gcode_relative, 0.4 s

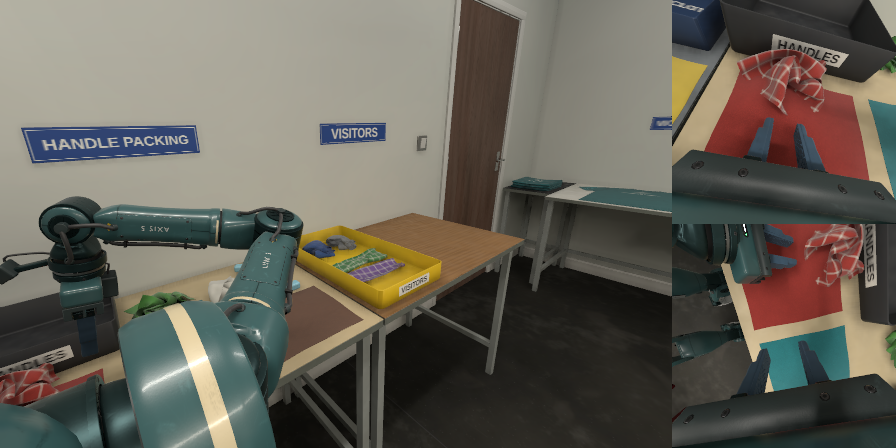R 414 -124 962, 7 12 -99, 100 0 7, 41. L 466 39 825, 76 -4 -65, -4 -100 1, 30. Base. Camera -183 -186 1287, 75 -59 -30, -63 -78 -2

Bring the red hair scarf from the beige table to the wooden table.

T2 G91 G1 X25.4 Y-0.3 Z-18.0 A-0.5 B-1.3 C0.1 S29.7
